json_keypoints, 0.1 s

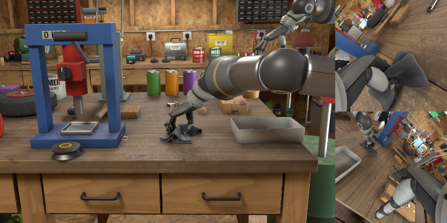R 434 -347 225, 0 0 -100, 100 0 0, 81, tips 13 -10 103, 18 89 104, 3 90 105, -11 90 102, -24 88 86. L 760 -133 16, 0 0 -100, -94 35 0, 13, tips 15 -34 100, 17 -59 104, 3 -62 103, -11 -67 102, -24 -70 92. Camera 755 914 368, 5 -96 -26, -100 -4 -2
{"right": {"points": [434.4, -346.9, 344.8, 384.1, -346.9, 224.8, 484.7, -346.9, 224.8], "thumb": [12.5, -10.3, 103.3], "index": [17.8, 89.0, 104.3], "middle": [3.3, 89.6, 105.3], "ring": [-10.6, 89.9, 102.2], "little": [-23.7, 87.8, 85.8]}, "left": {"points": [759.3, -133.1, 135.9, 744.0, -127.4, 15.9, 775.3, -139.0, 15.9], "thumb": [14.7, -34.2, 99.9], "index": [17.1, -58.7, 104.2], "middle": [3.2, -61.6, 103.5], "ring": [-10.5, -67.1, 102.1], "little": [-23.7, -70.1, 92.0]}}

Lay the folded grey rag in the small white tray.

{"right": {"points": [434.7, -346.8, 344.9, 384.4, -346.8, 224.9, 485.0, -346.8, 224.9]}, "left": {"points": [759.4, -132.9, 134.8, 727.4, -121.2, 14.9, 791.0, -144.7, 14.8], "thumb": [12.7, -7.2, 104.9], "index": [18.1, -69.8, 105.2], "middle": [3.3, -69.0, 105.4], "ring": [-10.5, -69.1, 102.1], "little": [-23.2, -70.6, 91.8]}}
